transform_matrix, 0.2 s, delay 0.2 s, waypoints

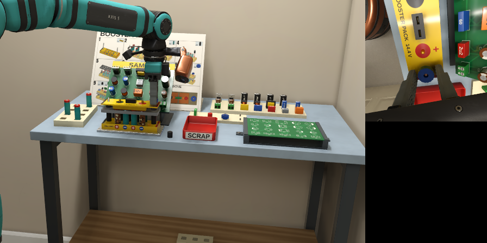R 565 -318 957, 0 0 -100, 100 8 0, 32. Camera -696 -525 1312, 94 9 -32, 10 -99 3
matrix: -0.084 0.996 0.004 0.565 0.996 0.085 0.000 -0.318 -0.001 0.004 -1.000 0.957; gripper: 0.032

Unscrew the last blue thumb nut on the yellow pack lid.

matrix: 0.495 0.869 0.002 0.565 0.869 -0.495 -0.001 -0.318 0.000 0.003 -1.000 0.957
